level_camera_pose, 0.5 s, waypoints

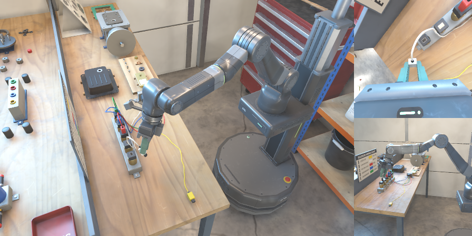R -106 771 595, -23 94 -26, 21 31 93, 19. Base. Camera 932, 1 72 70, 100 -1 0
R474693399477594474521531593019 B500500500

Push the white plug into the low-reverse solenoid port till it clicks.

R463694419445580477478513597000
